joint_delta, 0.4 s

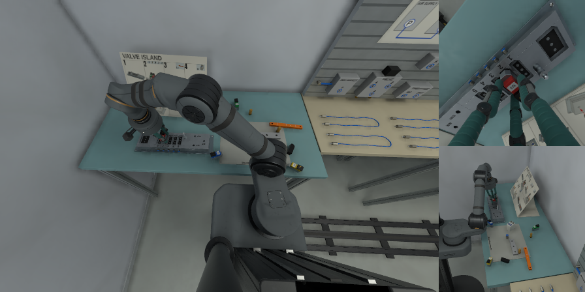R joints -7 -71 41 70 -35 80 59, 374 453 63, 21 0 -98, 0 100 0, 30. Torso joints 682. Base. Camera 6 172 645, 49 2 -87, 4 -100 0

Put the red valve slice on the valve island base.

R512488510508508474514491
